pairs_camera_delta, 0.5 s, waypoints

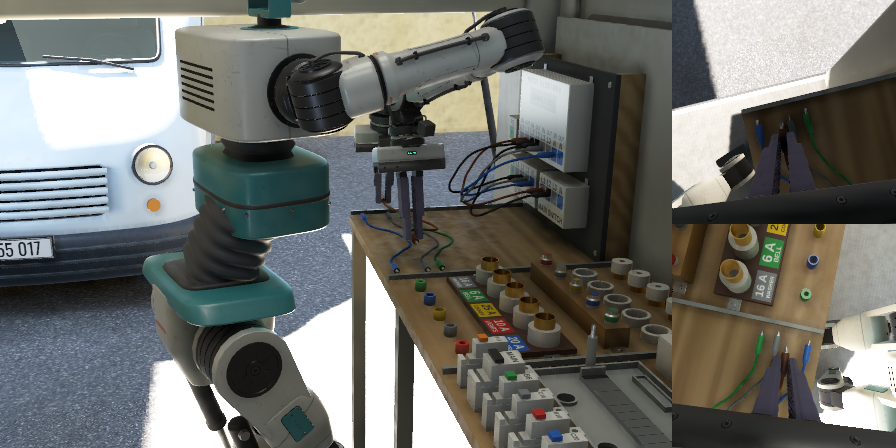R 146 18 1567, 6 99 8, -98 8 -19, 10. L 105 -61 1854, 0 88 47, 100 -3 5, 10. Base. Camera 540, -1 -96 -29

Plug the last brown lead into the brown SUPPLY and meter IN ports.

R: position x=+42 y=-93 z=+25 rotation rx=+1.5 ry=-29.7 rz=-12.2 grip=-10 | L: position x=+74 y=-50 z=-16 rotation rx=-6.4 ry=+34.4 rz=+10.5 grip=-10 | base forward=+0 left=+0 turn_left=+0.0
